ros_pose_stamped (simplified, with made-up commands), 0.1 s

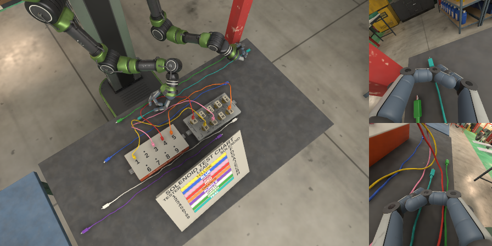R 502 -47 854, 2 -88 -47, -89 -23 39, 0, tips 0 -19 145, 12 -21 98, -12 18 147. L 508 572 867, 0 88 -47, 90 -20 -39, 1, tips 0 19 146, 12 22 98, -12 -18 147. Base. Camera 1035 -244 1979, -30 23 -93, 58 81 1
right_pose: {position: {x: 0.5022, y: -0.0470, z: 0.8536}, orientation: {x: 0.734, y: -0.445, z: 0.278, w: 0.431}}
right_gripper: {position: 0.0004}
right_thumb: {thumb_x: 0.0000, thumb_y: -0.0192, thumb_z: 0.1453}
right_index: {index_x: 0.0115, index_y: -0.0213, index_z: 0.0978}
right_middle: {middle_x: -0.0115, middle_y: 0.0179, middle_z: 0.1465}
left_pose: {position: {x: 0.5076, y: 0.5724, z: 0.8667}, orientation: {x: -0.727, y: -0.455, z: -0.272, w: 0.436}}
left_gripper: {position: 0.0005}
left_thumb: {thumb_x: 0.0000, thumb_y: 0.0194, thumb_z: 0.1457}
left_index: {index_x: 0.0115, index_y: 0.0217, index_z: 0.0976}
left_middle: {middle_x: -0.0115, middle_y: -0.0181, middle_z: 0.1466}
base: {forward: 0.0000, left: 0.0000, turn_left: 0.000}

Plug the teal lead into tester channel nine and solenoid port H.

right_pose: {position: {x: 0.5032, y: -0.0647, z: 0.8520}, orientation: {x: 0.732, y: -0.447, z: 0.276, w: 0.433}}
right_gripper: {position: 0.0000}
right_thumb: {thumb_x: 0.0000, thumb_y: -0.0191, thumb_z: 0.1460}
right_index: {index_x: 0.0115, index_y: -0.0213, index_z: 0.0983}
right_middle: {middle_x: -0.0115, middle_y: 0.0173, middle_z: 0.1463}
left_pose: {position: {x: 0.5075, y: 0.5839, z: 0.8585}, orientation: {x: -0.727, y: -0.455, z: -0.273, w: 0.436}}
left_gripper: {position: 0.0001}
left_thumb: {thumb_x: 0.0000, thumb_y: 0.0191, thumb_z: 0.1460}
left_index: {index_x: 0.0115, index_y: 0.0213, index_z: 0.0969}
left_middle: {middle_x: -0.0115, middle_y: -0.0177, middle_z: 0.1459}
